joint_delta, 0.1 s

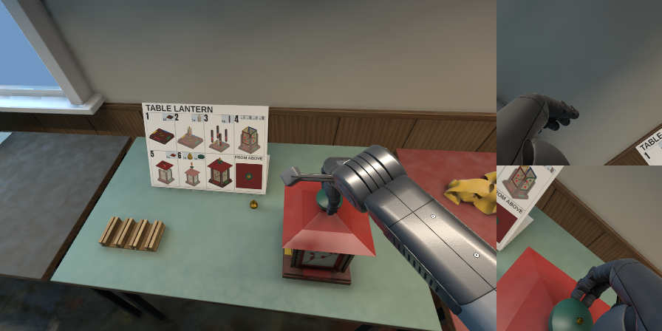R joints 46 98 -49 110 72 -54 36, 402 -516 274, 0 -3 -100, 97 -26 1, 50, tips 15 13 124, 24 78 125, 6 78 125, -10 43 56, -22 42 51. L joints 90 23 -42 98 47 -88 35, 549 63 585, 47 -17 -87, -81 30 -50, 96, tips 15 12 123, 21 -106 124, 4 -106 125, -13 -107 122, -28 -104 102. Torso joints 381. Base. Camera 101 -330 750, 66 -4 -75, -13 -99 -6

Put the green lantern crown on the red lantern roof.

R500500500500500500500494t500501500i500499500m500500500r500500500l501500500 B500500500
